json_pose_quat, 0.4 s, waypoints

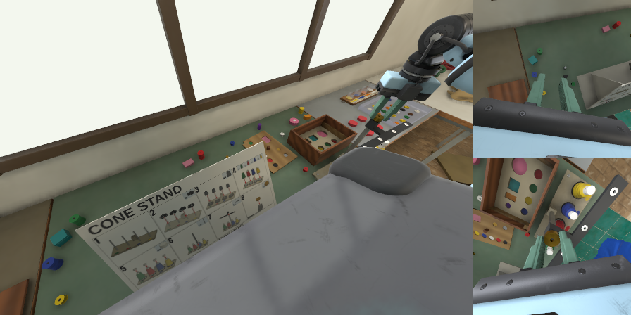R 294 -650 1061, 2 -1 -100, -75 -66 -1, 27. L 416 347 1123, 46 -21 -86, -43 -90 0, 26. Base. Head -30 50. Camera 154 -38 1361, 56 -32 -77, -50 -87 0
{"right": {"position": [0.294, -0.650, 1.061], "rotation": [0.001, -0.912, 0.410, -0.009], "gripper": 0.027}, "left": {"position": [0.416, 0.347, 1.123], "rotation": [0.056, 0.941, -0.211, 0.257], "gripper": 0.026}, "base": [0.000, 0.000, 0.000], "head": [-0.525, 0.873]}

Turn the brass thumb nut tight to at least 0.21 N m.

{"right": {"position": [0.293, -0.650, 1.062], "rotation": [0.003, -0.647, 0.762, -0.009], "gripper": 0.000}, "left": {"position": [0.416, 0.347, 1.124]}}
